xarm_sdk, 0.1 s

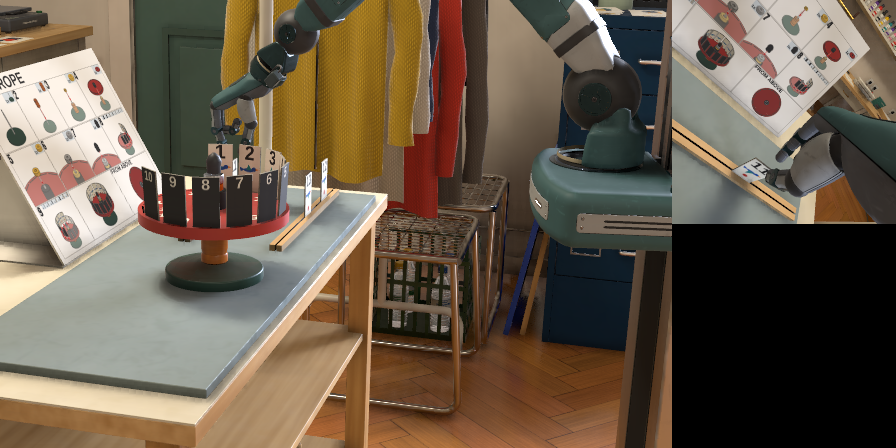R 647 -204 112, -2 -6 -100, 96 -27 0, 5, tips 15 33 124, 15 61 126, 6 44 74. Camera 363 1689 541, 5 -96 -28, -100 -6 2
arm.set_servo_cartesian([646.8, -204.3, 111.8, -179.8, 3.7, 74.6])
arm.set_gripper_position(45)
arm.move_thumb(15.4, 32.5, 124.2)
arm.move_index(15.4, 61.4, 125.6)
arm.move_middle(6.2, 43.9, 73.9)

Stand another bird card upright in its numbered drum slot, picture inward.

arm.set_servo_cartesian([646.8, -204.3, 96.7, -179.8, 3.6, 74.7])
arm.set_gripper_position(48)
arm.move_thumb(15.4, 32.3, 124.2)
arm.move_index(15.2, 61.3, 125.6)
arm.move_middle(6.1, 44.0, 73.9)
